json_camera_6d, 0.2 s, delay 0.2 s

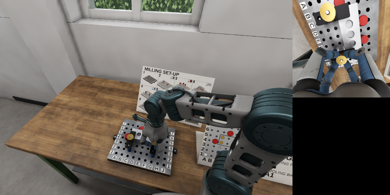R 38 212 629, 0 73 68, 95 -21 22, 25, tips 0 -21 156, 22 0 157, 0 22 156, -22 0 156. Base. Head 14 43. Camera 1549, 0 -73 -68
{"arm": {"position": [0.038, 0.212, 0.629], "rotation": [-0.300, -0.649, 0.699, 0.954, -0.206, 0.219], "gripper": 0.025, "thumb": [0.000, -0.021, 0.156], "index": [0.022, 0.000, 0.157], "middle": [0.000, 0.022, 0.156], "ring": [-0.022, 0.000, 0.156]}, "base": [0.000, 0.000, 0.000], "head": [0.249, 0.751]}

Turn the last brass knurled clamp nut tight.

{"arm": {"position": [0.038, 0.210, 0.629], "rotation": [0.378, -0.632, 0.676, 0.926, 0.257, -0.278], "gripper": 0.012, "thumb": [0.000, -0.022, 0.156], "index": [0.022, 0.000, 0.156], "middle": [0.000, 0.023, 0.155], "ring": [-0.021, 0.000, 0.156]}, "base": [0.000, 0.000, 0.000], "head": [0.247, 0.752]}
